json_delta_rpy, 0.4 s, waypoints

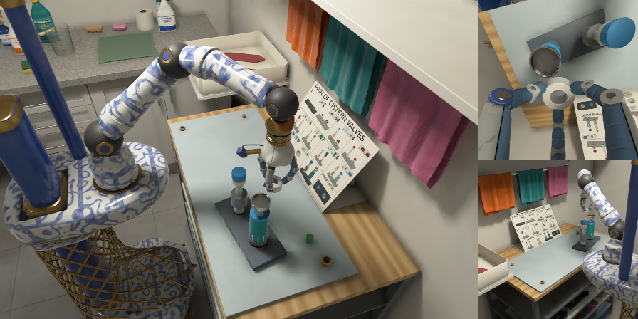R 488 -305 1122, 0 -1 -100, 66 75 -1, 40, tips 0 -28 146, 24 14 146, -24 14 146. Base. Camera 195 -873 1815, 23 68 -70, 95 -32 0

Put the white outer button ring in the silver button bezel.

{"arm": {"position": {"x": -7.1, "y": -22.1, "z": -5.2}, "rotation": {"roll": -0.1, "pitch": 0.0, "yaw": 0.0}, "grip": 0.17, "thumb": {"thumb_x": 0.0, "thumb_y": 12.5, "thumb_z": -4.4}, "index": {"index_x": -16.1, "index_y": -8.0, "index_z": -7.0}, "middle": {"middle_x": 17.0, "middle_y": -9.6, "middle_z": -7.5}}, "base": {"forward": 0.0, "left": -0.1, "turn_left": 0.0}}
